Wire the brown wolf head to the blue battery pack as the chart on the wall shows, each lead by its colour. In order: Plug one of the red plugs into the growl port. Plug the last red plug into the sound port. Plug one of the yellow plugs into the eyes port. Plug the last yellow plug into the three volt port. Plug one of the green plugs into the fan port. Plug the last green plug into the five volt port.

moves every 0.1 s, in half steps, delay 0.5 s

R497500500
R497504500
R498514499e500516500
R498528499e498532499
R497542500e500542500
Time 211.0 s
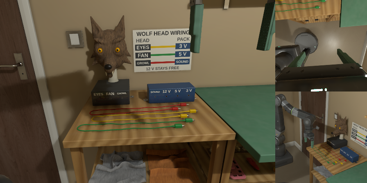C520 R539511325500600500600500505110e460423288

R497550500e502542501
R497550500e503542502
R498544499e502542501
R498540499e500542500
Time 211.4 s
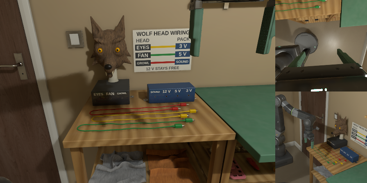C520 R539513325500600500600500505110e460424288

R498540499e500542500
R497538500e500542500
R497538500e500542500
R497540500e500542500
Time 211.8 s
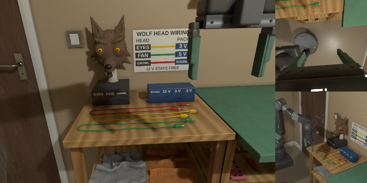C520 R539524325500600500600500505110e460433288

R500540500e500542500
R500534500e498542499
R497520500e497532498
hold
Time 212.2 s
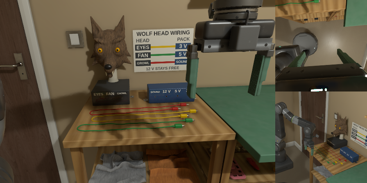C520 R539533325500600500600500505110e460442288

hold
R498500499
hold
hold
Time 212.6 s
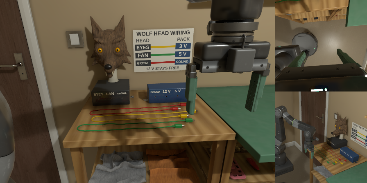C520 R539541325500600500600500505110e460451288

R497504518503508500496
R496510539506520499487
R493516564510530500500
R492520583514538498477
R492524596517546497500
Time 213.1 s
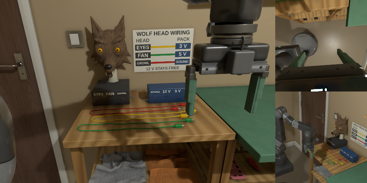C520 R539541325500600500600500505110e460453288

R492526603518552496487
R493528609517554493500
R493528609517554490490
R494526607517552490500
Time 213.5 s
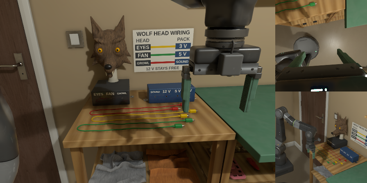C520 R539543333500600504600500492110e461453290

R495526605517552487489
R497526606515554486500
R495526605513554485490
R497526604513552485500
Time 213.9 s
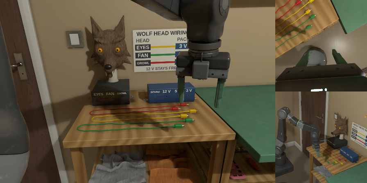C520 R538549354507599514590500457076e464454297

R495526603512552484489
R498526602508552481500
R497528599506550482495
R494536590506542485500
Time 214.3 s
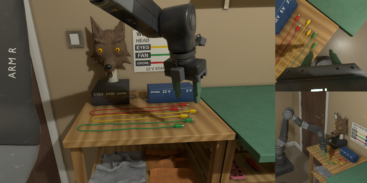C520 R537555377522596519567499425055e466457308

R494544577504532488500
R495546558503518492500
R498544540502508497500
R497532525
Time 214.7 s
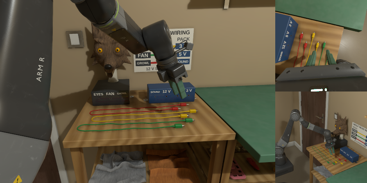C520 R537561399540591513533499406034e468464325

R497522515
R498508506
hold
R500498497
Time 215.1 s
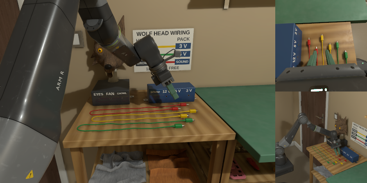C520 R536570417549587504509499400029e469476343

hold
hold
hold
R497496498
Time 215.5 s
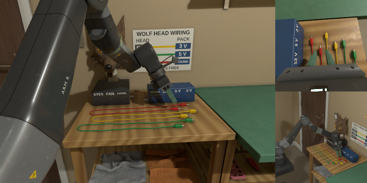C520 R536576421550587504508500400029e469480348

hold
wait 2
R500514500
R502530501500502500500
R503538502
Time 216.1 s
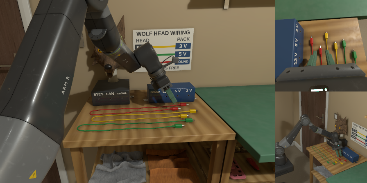C520 R536576421550587504508500400029e469479348

R506538502
R506530499
R504520498
R501508498
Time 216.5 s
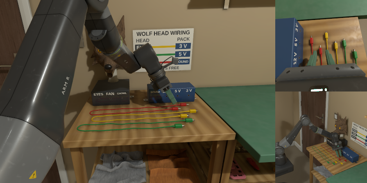C520 R536578421550587504508500400029e470480348

hold
hold
R497498498500500500471
hold
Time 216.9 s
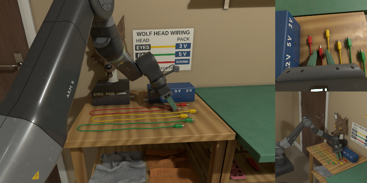C520 R537585421550587503507500400029e471484352

R498498499
hold
hold
hold
hold
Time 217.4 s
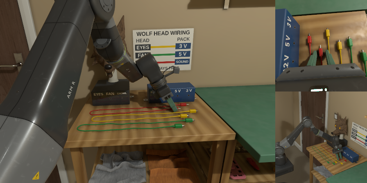C520 R537586421550587503507500400029e472484352

hold
R498478499
R496454499501498498500
R487430498501492498500
R474422498500482500500
R456438500500466500500
R438466500500452500500
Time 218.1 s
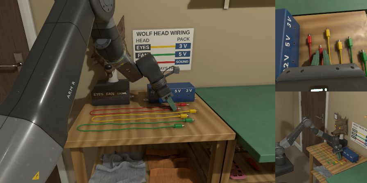C520 R537586421550587503507500400012e472484353

R428486500501446498500
R426496501501444498500
R426500501500444500500
R424500499500444500500
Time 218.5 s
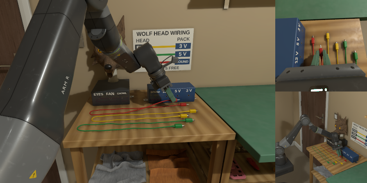C520 R535573422550586507514500401012e469478346

R424498499500444500500
R424500499500444500500
R424500499500444500500
R422498498502442501500
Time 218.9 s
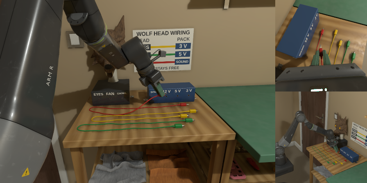C520 R523569422546586523545500411012e462470337

R422500495502442501500
R424500497500444500500
R428506500500448500500
R436512506499454502500
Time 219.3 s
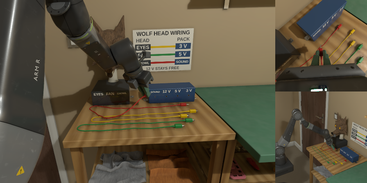C520 R504570422531586541581499441012e458465330

R457528516499468502500
R475538524500482500500
R489536522
R495522514
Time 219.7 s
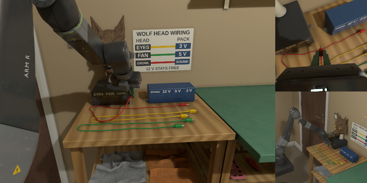C520 R488570422512585551598499479012e454462325

R498510506
hold
hold
hold
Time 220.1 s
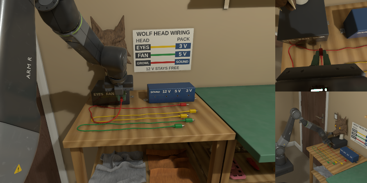C520 R479574425499586552600500502012e454465330

hold
hold
R500498503
R501498508
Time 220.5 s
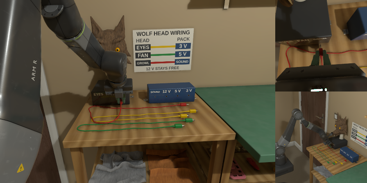C520 R478579428498585552600499504012e454466333

R502500511
R500498510
R500498507
R499498509
R497498510
R499498512
R499498512
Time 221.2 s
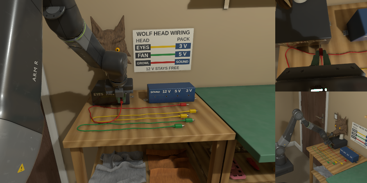C520 R478579430498586552600500504012e454467334

R499500512
R499500512
R499500514
R499500519
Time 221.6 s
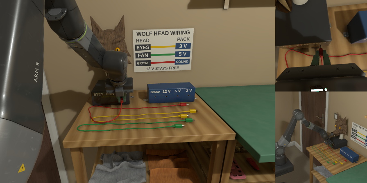C520 R478579432498586552600500504012e454468336

R499500519
hold
hold
R500500503
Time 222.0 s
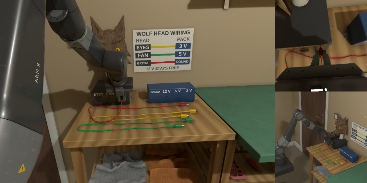C520 R478579434498586551600500504012e454469337

R501500496
R500500493
hold
hold
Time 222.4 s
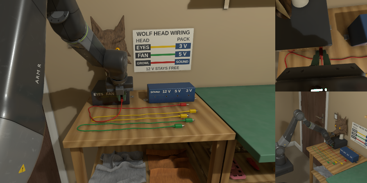C520 R478579435498586551600500504012e454469338

R500498497500500500500
hold
hold
hold
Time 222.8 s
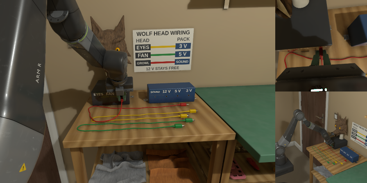C520 R478579435498585552600499504012e454469337

R500498497
hold
hold
hold
R500498497500500500516
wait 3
R500494497
R501480486
R507466473500502500500
R528452468500512500500
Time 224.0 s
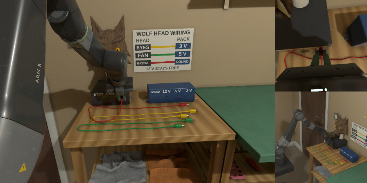C520 R478579435498585552600500504022e454469337

R554450473499526502503
R585468485499540502500
R607490499498550499500
R614500506498554499500
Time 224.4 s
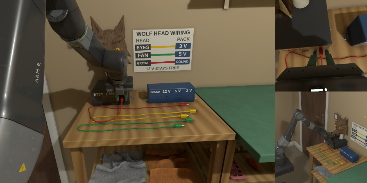C520 R478577434498585552600500504028e454468336

R615502504500554500500
R616502503500556500500
R615502504498556499503
R614502506498556499500
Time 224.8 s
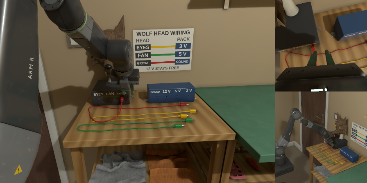C520 R486569428504586552600500491028e456464329

R611502504501554498500
R603504501501550498500
R586508500500542500500
R562522500500530500500
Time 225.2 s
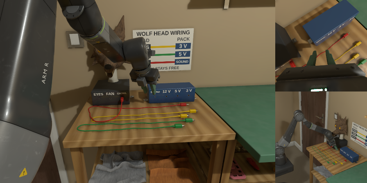C520 R514569429526586544586501449031e463469335

R537532500501518498500
R516532499501510498500
R504522498
R497510498
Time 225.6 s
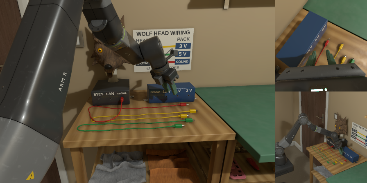C520 R538570430540587530560500420034e472476343

R497502498
hold
hold
R502510501
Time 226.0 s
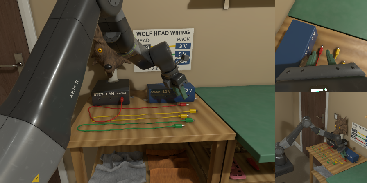C520 R547576431544587523546500411034e477483349

R505522504500498500500
R506530505
R506530505
R505526504
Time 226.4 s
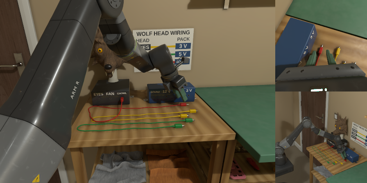C520 R547578430545586523546500411034e477483349

R503516502
R501506498
hold
hold
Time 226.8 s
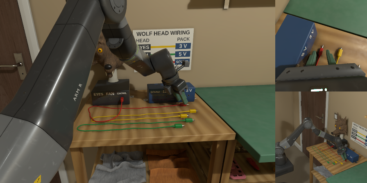C520 R548583431544587523546500411034e478486351

R497498498500500500466
hold
hold
hold
